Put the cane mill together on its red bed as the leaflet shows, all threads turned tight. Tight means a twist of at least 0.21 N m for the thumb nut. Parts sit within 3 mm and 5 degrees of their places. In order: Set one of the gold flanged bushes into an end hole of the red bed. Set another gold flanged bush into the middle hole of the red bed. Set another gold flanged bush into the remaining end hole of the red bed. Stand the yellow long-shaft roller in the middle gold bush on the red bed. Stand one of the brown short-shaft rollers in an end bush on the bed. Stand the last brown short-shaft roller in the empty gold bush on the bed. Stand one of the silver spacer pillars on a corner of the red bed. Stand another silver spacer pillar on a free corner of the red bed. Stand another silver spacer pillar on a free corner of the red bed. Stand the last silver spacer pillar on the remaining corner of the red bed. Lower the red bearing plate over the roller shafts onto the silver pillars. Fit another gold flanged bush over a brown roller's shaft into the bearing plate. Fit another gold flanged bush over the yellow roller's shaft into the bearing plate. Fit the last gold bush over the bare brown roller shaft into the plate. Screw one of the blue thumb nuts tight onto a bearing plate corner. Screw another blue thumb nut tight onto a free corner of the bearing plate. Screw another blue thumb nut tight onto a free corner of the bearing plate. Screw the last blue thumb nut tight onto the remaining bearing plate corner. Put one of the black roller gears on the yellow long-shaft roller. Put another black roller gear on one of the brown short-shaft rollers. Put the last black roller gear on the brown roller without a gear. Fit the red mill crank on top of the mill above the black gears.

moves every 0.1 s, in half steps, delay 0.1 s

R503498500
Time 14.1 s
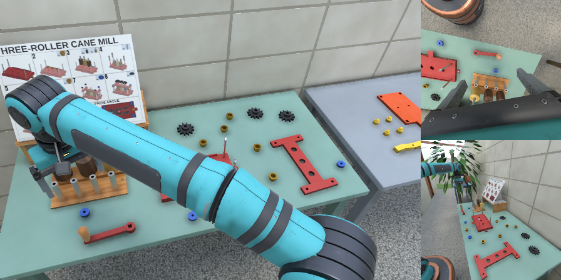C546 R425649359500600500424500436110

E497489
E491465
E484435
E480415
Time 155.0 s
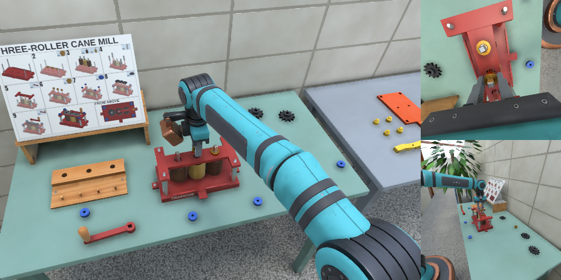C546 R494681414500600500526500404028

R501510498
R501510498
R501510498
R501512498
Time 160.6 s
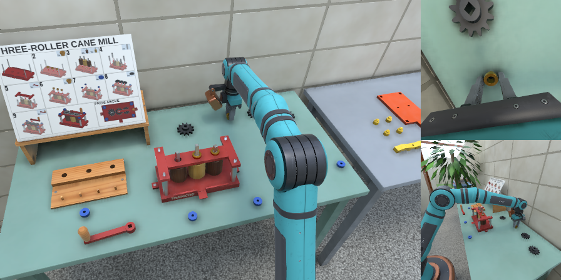C546 R526715495500600500526500404029

R501496498500500500490
R501496498500500500490
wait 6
R499496496
hold
hold
hold
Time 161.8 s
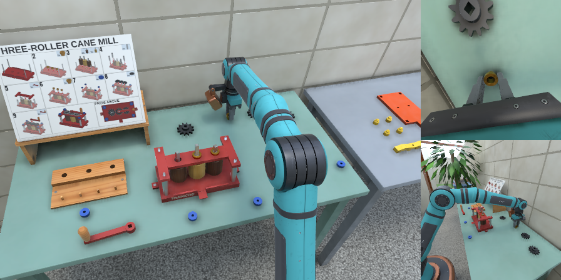C546 R526714494500600500526500404029

R498470493
R494442486
R482412466
R470402444
R454400419
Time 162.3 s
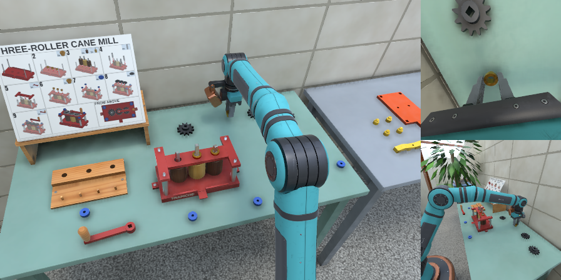C546 R525706492500600500526500404029

R443404397
R433412380
R428418368
R421428362500500500500
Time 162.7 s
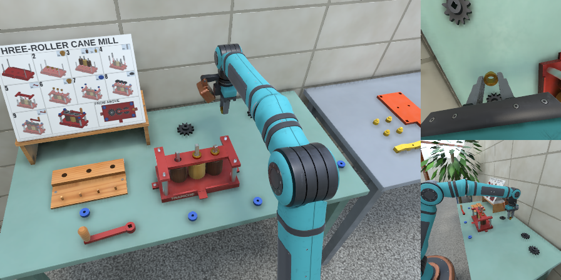C546 R517692478500600500526500404029

R421434358
R421438358
R421440356
R419442356
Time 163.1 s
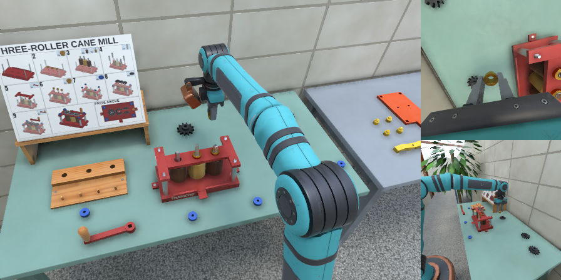C546 R504682456500600500526500404029

R419444356
R419450356
R421458358
R426472368
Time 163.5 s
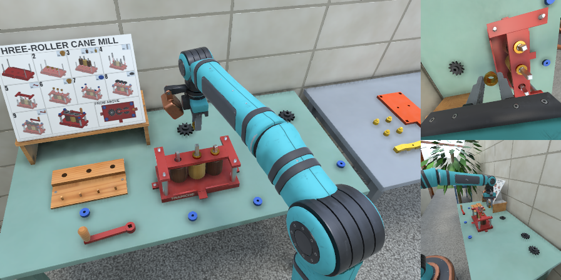C546 R491673433501600501526500404029

R436488385
R453510415
R470526444
R485526471
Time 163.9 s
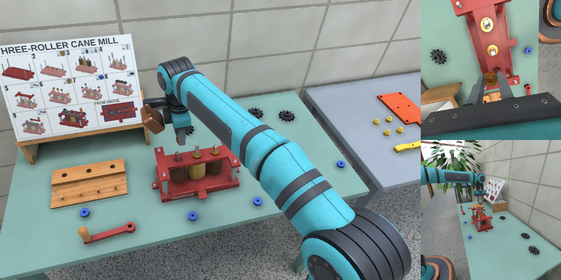C546 R480670413500600501526500404029

hold
hold
hold
hold
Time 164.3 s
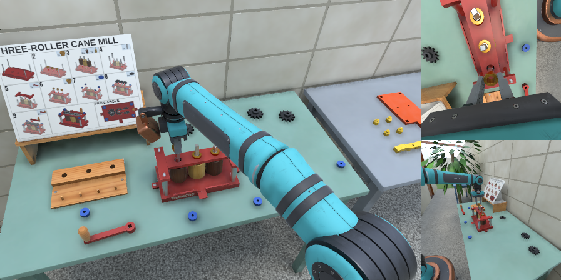C546 R478674410500600500526500404029

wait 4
R502512501
R502526501
R502538501
R502538499
R501526498
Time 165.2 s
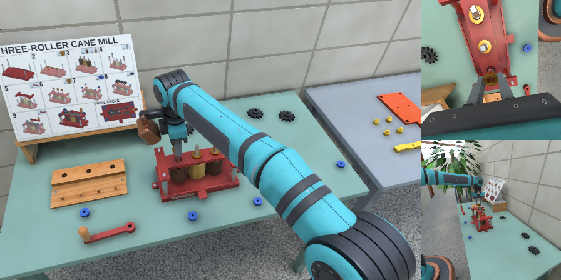C546 R478677410500600500526500404029

hold
R501502498
hold
hold
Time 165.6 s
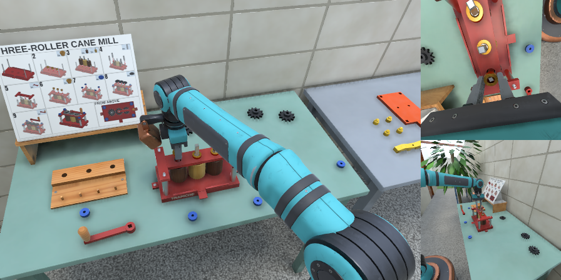C546 R478681410500600500526500404029

hold
R501500498
R501504498
R501508498
R501510498
R501510498
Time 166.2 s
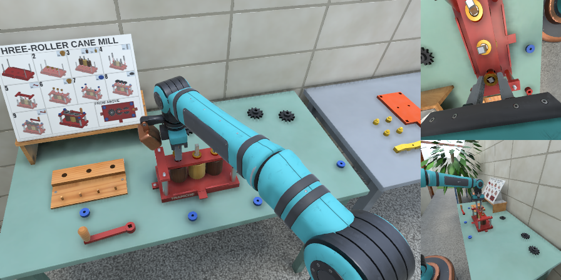C546 R478682410500600500526500404029

R501510498
R501512498
R501512498
R502512499
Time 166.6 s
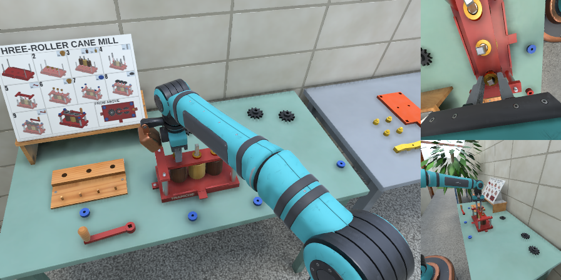C546 R478684410500600500526500404029

R501510498
R501512498
R501512498
R501510498
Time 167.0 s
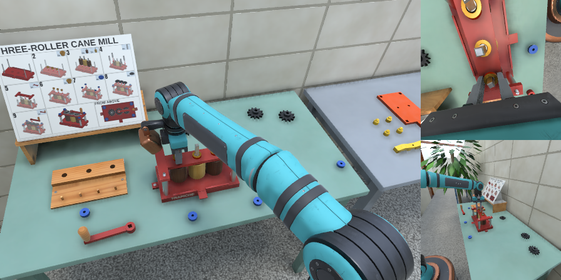C546 R478686410500600500526500404029

hold
hold
hold
R501498498500500500512
hold
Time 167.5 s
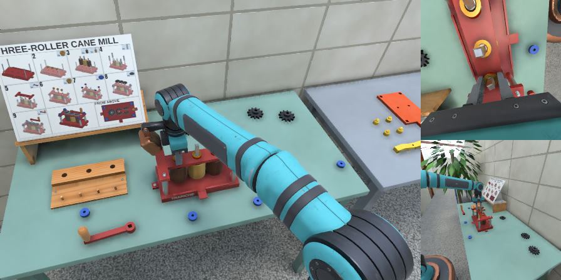C546 R478688410500600500526500404029

hold
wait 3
R502476499
R503452497500498500500
R505424491500490500500
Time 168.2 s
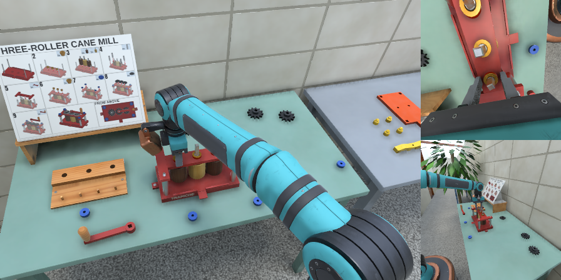C546 R478687410500600500526500404041

R507412481500482500505
R513424462500474500500
R521448442500468500500
R532488418500458500500
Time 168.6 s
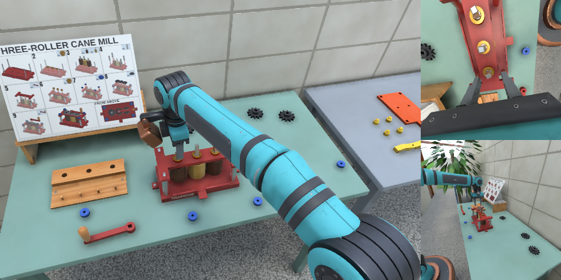C546 R479675408500600500534500406046

R539522401500446500500
R543554388500434500500
R543576384500426500500
R539596395500426500500
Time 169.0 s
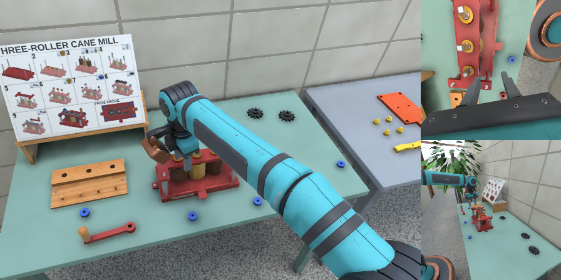C546 R485676394500600500559500419046

R534608412500432500500
R526618436499442501500
R517618455498454501500
R511604472498472501500
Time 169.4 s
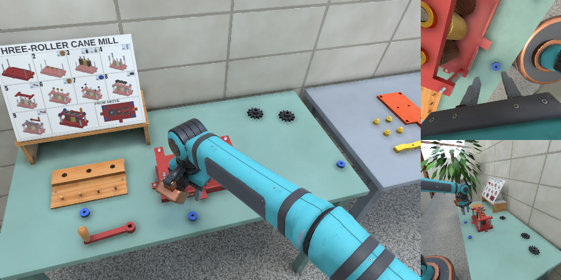C546 R490693378500600501585500448046

R506582486500486500500
R503548492
R503522497500498500500
hold
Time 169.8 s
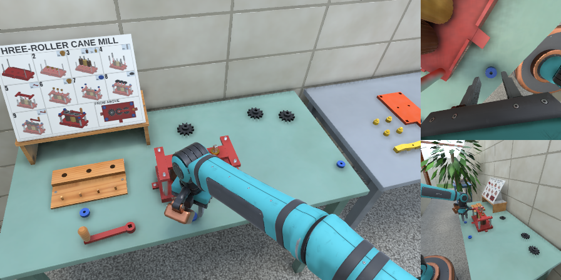C546 R492708375500600500591500459046

hold
hold
R499510498
R499522498
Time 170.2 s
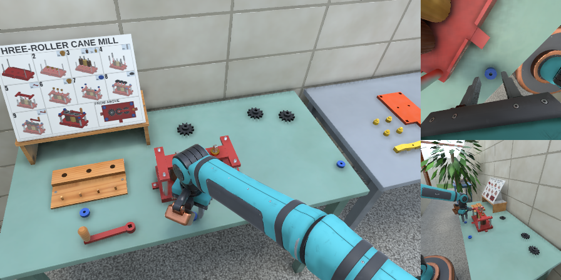C546 R492709375500600500592500460046

R499532498
R500534500
R502528499
R502520499
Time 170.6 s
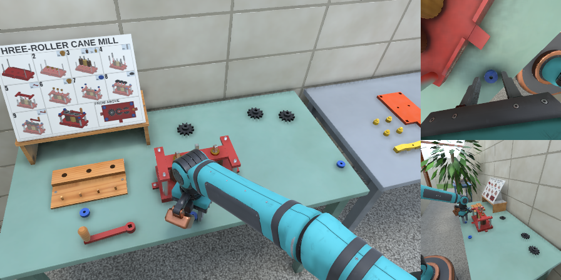C546 R491714375500600500591500460046

R502510499
hold
hold
R501498497500500500460
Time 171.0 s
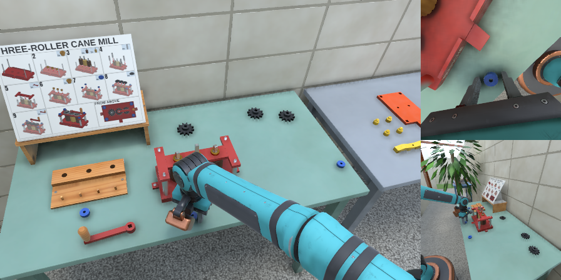C546 R492716375500600500591500460046

R501498497500500500460
R501498497500500500460
hold
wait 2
R500470500500494500500
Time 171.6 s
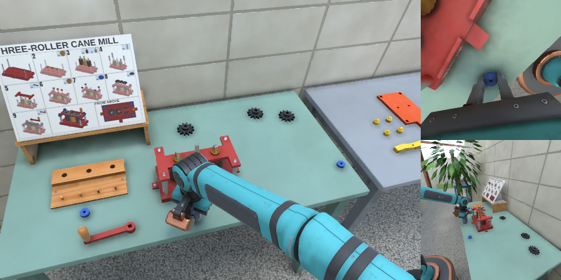C546 R492716375500600500591500460028

R497440503500486500500
R488398512500464500500
R474372521500442500500
R454362538500422500500
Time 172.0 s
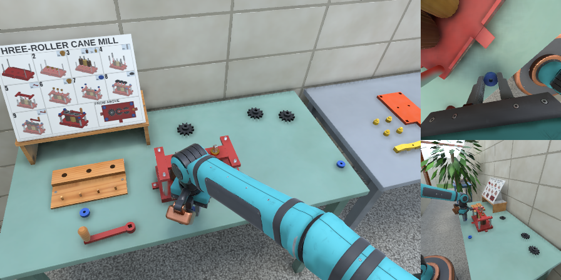C546 R491706376500600500595500470028

R437368551500412500500
R424380565500412500500
R419396569500418500500
R424424564500436500500
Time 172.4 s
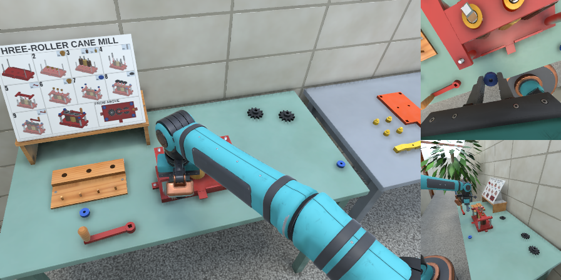C546 R481685384500600500599500517028

R434456554502454500500
R453496539502474501500
R473522524
R489526510
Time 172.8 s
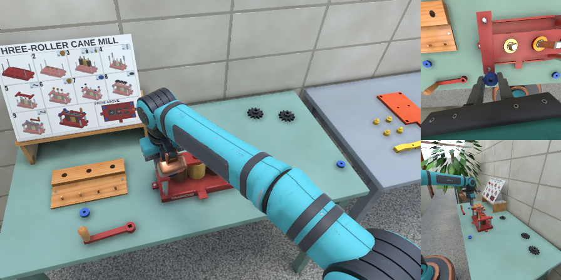C546 R470679393500600500591500541028

R497516503
hold
R501500498
hold
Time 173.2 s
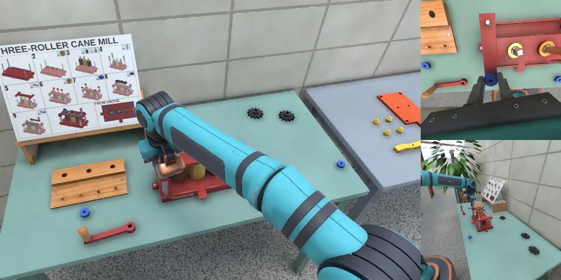C546 R469682394500600500591500542028

hold
R501500498
R501504498
R501508498
R501510498
R503510499
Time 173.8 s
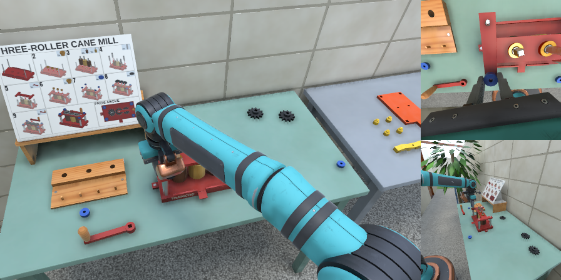C546 R469683394500600500591500542028

R503510499
R503508499
R501506498
hold
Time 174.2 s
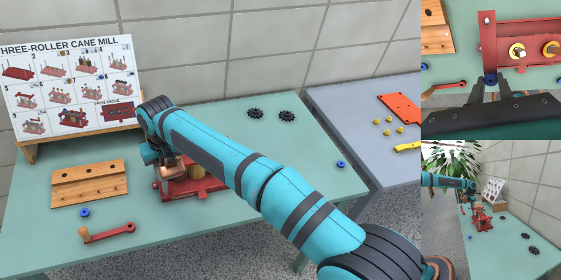C546 R469685394500600500591500542028

R501498498
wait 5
R499498497500522500500
R499498497500550500500
R499498497500588500500
R501498498500616500500
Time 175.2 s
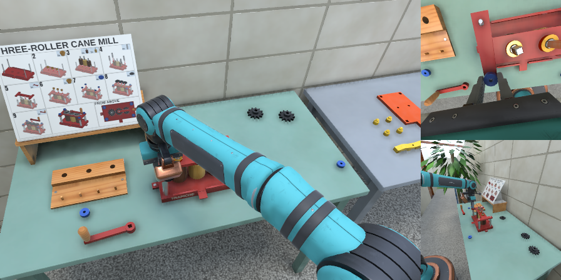C546 R469685394500600500596500528028

R500498498500636500500
R500498498500644500500
R500498498500646500500
R499498498500646500500
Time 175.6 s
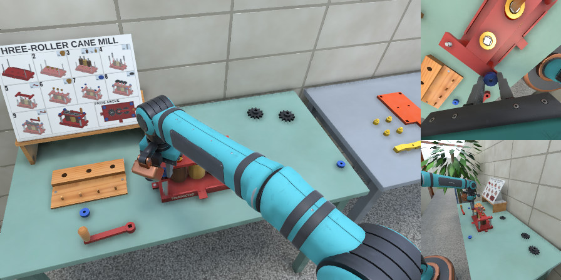C546 R469685394500600500589500455028

R501498497500646500500
R500498497500646500500
R501498498500646500500
R501498498500646500500
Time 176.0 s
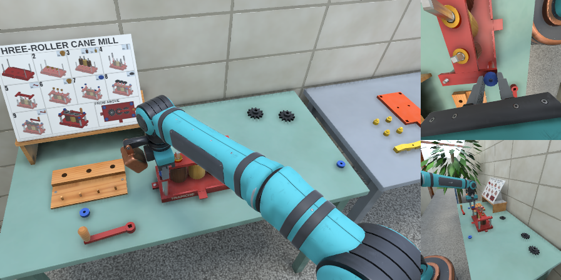C546 R469685394500600500528500404028

R500498498500646500500
R500498498500646500500
R500498498500648500500
R501498497500648500500
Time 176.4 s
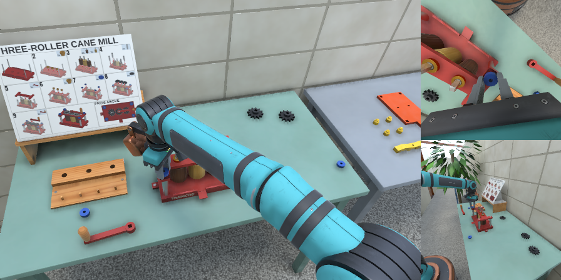C546 R469685394500600500448500414028

R500498497500646500500
R500498497500646500500
R499498497500646500500
R499498497500646500500
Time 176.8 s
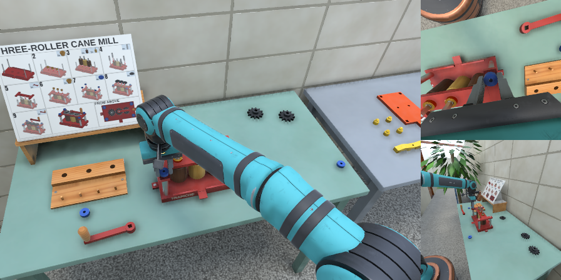C546 R469685394500600500402500480028

R500498496500646500500
R500498496500646500500
R499498496500648500500
R498498497500648500500
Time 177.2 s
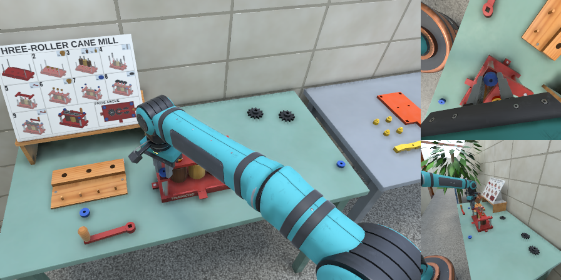C546 R469685394500600500419500559028

R500498497500646500500
R500498497500646500500
R499498497500646500500
R498498498500642500500
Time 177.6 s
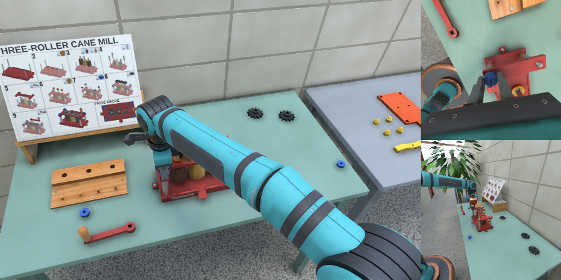C546 R469685394500600500499500600028

R498498498500624500500
R498498498500598500500
R499498498500562500500
hold
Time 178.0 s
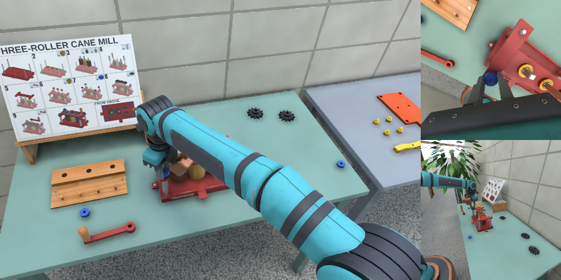C546 R469686394500600500553500585028

hold
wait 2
R502498499500500500500
hold
hold
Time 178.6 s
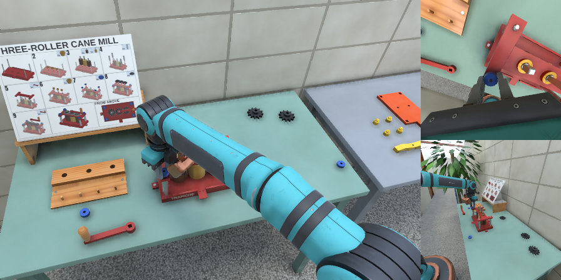C546 R469686394500600500560500580028

hold
R499498498500478500510
R499498498500452500509
R499498498500416500500
R501498497500390500500
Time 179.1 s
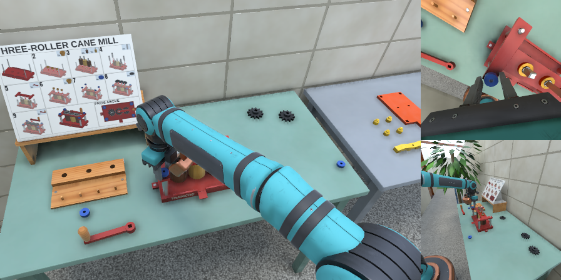C546 R469686394500600500548500588037

R501498497500372500500
R502498499502364499500
R502498500502362500500
R500498498502362500500
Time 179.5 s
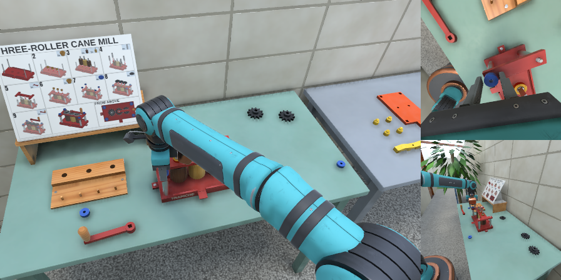C546 R469686394500600500479500598037

R501498498500362500500
R501498498500362500500
R501498498500362500500
R502498499500362500500
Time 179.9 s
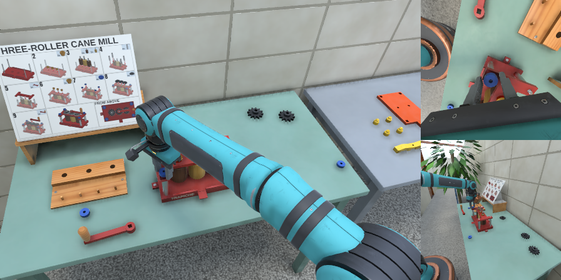C546 R469686394500600500417500555037

R502496499500362500500
R502498499500362500500
R502498498500362502500
R500498498500362502500
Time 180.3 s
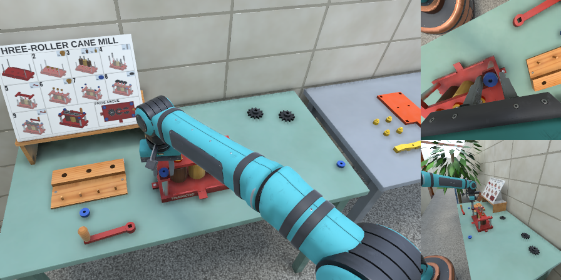C546 R469686394500600500402500480037

R501496498499362502500
R501496498500362500500
R501498498500360500500
R502498499500360500500
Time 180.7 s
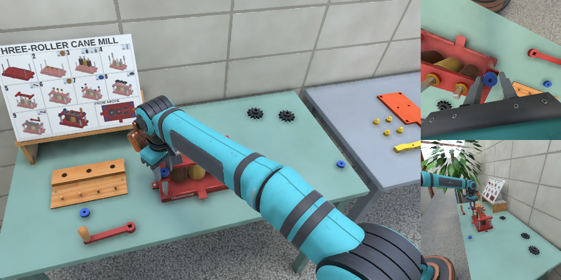C546 R469686394500600500444500417037

R502498499500362500500
R502498499500362500500
R502498500500362500500
R502498498500362500500
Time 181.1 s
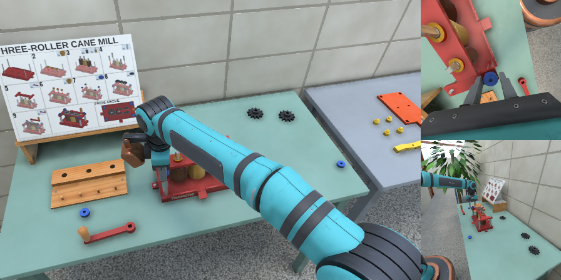C546 R469686394500600500519500402037

R501498498500362500500
R501498498500362500500
R501498498500362500500
R502498499500362500500
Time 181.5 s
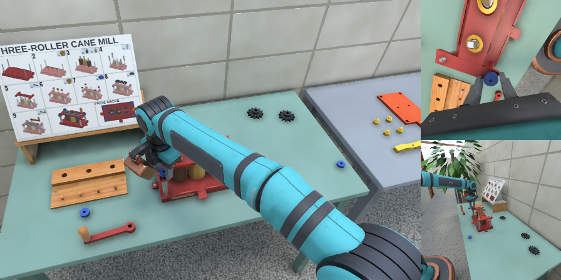C546 R469686394500600500583500444037

R502498499500362500500
R502498499500366500500
R502498500500384498500
R500496498500412498463
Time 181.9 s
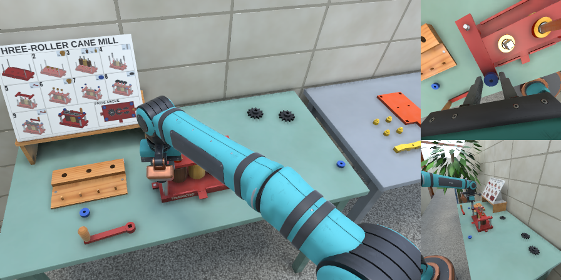C546 R469686394500600500598500518037

R501496498500466500500
R499496497500520500500
R501498498500576500500
R501498498500614500500
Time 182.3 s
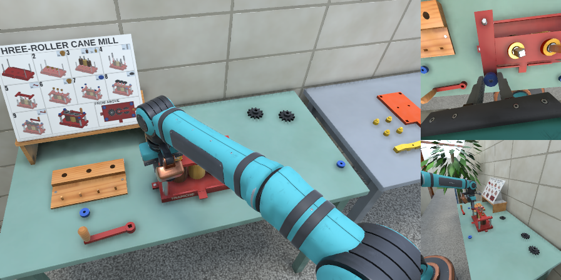C546 R469686394500600500594500534028

R501498498500638500500
R500498498500646500500
R500498498500648500500
R499498498500648500500
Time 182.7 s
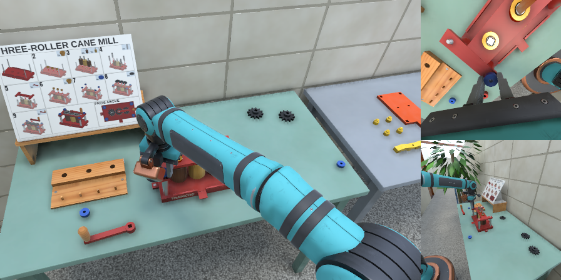C546 R469686394500600500592500461028

R499498498500648500500
R500498497500648500500
R500498497500648500500
R499498497500648500500
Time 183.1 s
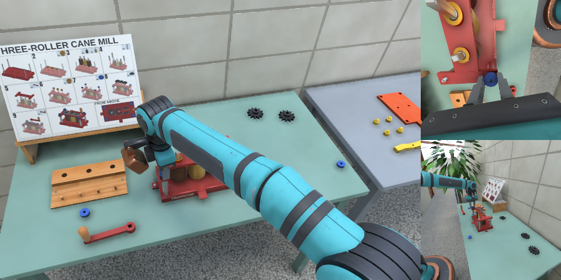C546 R469686394500600500533500406028

R500498498500648500500
R500498498500648500500
R500498498500648500500
R499498498500648500500
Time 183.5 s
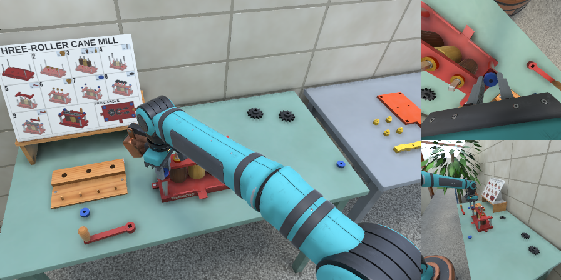C546 R469686394500600500452500412028

R499498498500648500500
R500498497500648500500
R499498497500648500500
R499498497500648500500
